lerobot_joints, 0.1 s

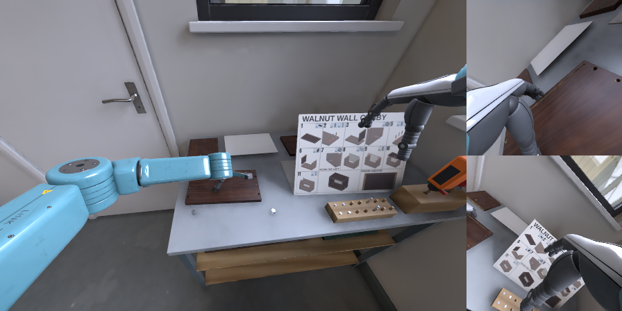R joints 96 71 -49 122 80 -97 45, 463 -327 1099, 0 0 -100, 100 0 0, 96, tips 15 -12 123, 21 106 124, 4 106 125. L joints 84 15 -95 87 35 -77 88, 587 38 798, 2 2 -100, -99 -12 -2, 94, tips -24 2 112, 22 -109 123, 6 -106 128. Torso joints 236. Base. Head 0 42. Camera 181 0 1297, 74 0 -67, 0 -100 0
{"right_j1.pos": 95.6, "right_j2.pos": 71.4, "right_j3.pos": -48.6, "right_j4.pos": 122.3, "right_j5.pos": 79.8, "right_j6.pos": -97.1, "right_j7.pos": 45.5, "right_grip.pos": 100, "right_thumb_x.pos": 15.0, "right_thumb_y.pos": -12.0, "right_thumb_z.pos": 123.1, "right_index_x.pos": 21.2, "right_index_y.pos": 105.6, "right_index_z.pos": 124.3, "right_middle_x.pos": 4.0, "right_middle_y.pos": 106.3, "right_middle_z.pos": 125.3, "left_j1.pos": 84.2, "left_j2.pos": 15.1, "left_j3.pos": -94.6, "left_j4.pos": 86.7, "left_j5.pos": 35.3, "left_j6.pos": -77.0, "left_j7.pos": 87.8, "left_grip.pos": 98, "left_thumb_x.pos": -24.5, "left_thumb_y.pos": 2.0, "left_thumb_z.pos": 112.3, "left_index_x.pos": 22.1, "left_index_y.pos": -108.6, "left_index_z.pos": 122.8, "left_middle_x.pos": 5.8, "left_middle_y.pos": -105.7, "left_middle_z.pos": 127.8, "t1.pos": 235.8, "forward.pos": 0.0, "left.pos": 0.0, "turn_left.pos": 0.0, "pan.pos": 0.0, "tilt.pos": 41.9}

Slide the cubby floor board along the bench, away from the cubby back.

{"right_j1.pos": 95.6, "right_j2.pos": 71.4, "right_j3.pos": -48.6, "right_j4.pos": 122.3, "right_j5.pos": 79.8, "right_j6.pos": -97.1, "right_j7.pos": 45.5, "right_grip.pos": 100, "right_thumb_x.pos": 15.0, "right_thumb_y.pos": -12.0, "right_thumb_z.pos": 123.1, "right_index_x.pos": 21.2, "right_index_y.pos": 105.6, "right_index_z.pos": 124.3, "right_middle_x.pos": 4.0, "right_middle_y.pos": 106.3, "right_middle_z.pos": 125.3, "left_j1.pos": 83.8, "left_j2.pos": 15.4, "left_j3.pos": -95.0, "left_j4.pos": 87.4, "left_j5.pos": 33.8, "left_j6.pos": -76.7, "left_j7.pos": 89.0, "left_grip.pos": 81, "left_thumb_x.pos": -21.4, "left_thumb_y.pos": -2.0, "left_thumb_z.pos": 113.4, "left_index_x.pos": 22.1, "left_index_y.pos": -107.6, "left_index_z.pos": 123.5, "left_middle_x.pos": 4.8, "left_middle_y.pos": -98.8, "left_middle_z.pos": 128.8, "t1.pos": 235.7, "forward.pos": 0.1, "left.pos": 0.0, "turn_left.pos": 0.0, "pan.pos": 0.1, "tilt.pos": 41.9}
